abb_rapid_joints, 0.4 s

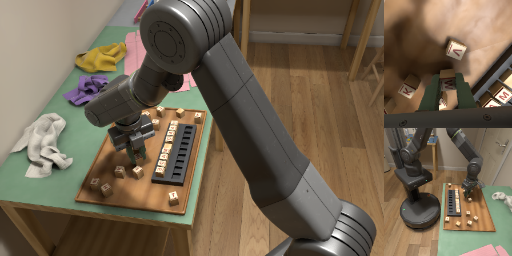R joints -21 47 81 0 52 26, 582 126 841, 0 0 -100, -9 -100 0, 21. Torso joints 414. Base. Camera -50 338 1552, 61 -39 -69, -58 -82 -5
MoveAbsJ [-20.6,46.7,81.3,-0.3,52.1,26.0], vmax, fine, tool0;
g_MoveTo 20.7;
Set_torso [414.5];
Set_base [0.0,0.0,0.0];

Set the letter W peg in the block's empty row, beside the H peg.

MoveAbsJ [-18.5,42.8,80.3,-0.4,56.9,9.0], vmax, fine, tool0;
g_MoveTo 0.0;
